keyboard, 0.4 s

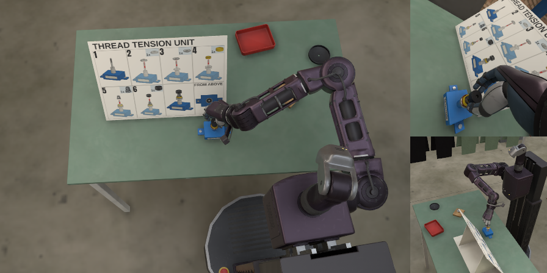R 37 1183 466, 0 100 1, -75 -1 66, 28, tips 13 19 105, 20 59 105, 5 60 105, -9 34 55, -18 32 50. Base. Camera 1278, 0 94 33, 100 0 0

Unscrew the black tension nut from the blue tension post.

> x23 thumb 0 -1 0 index 0 -5 0 middle 0 -4 0
